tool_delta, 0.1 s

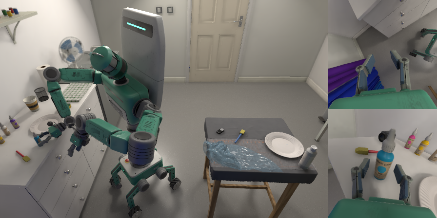R -847 892 897, -75 19 -63, -64 1 77, 62. L -496 765 685, -50 86 -7, 33 27 90, 42. Base. Camera 1009, -3 60 80, 100 4 0

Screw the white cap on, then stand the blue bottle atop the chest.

R499500489 L500500500 B500500500
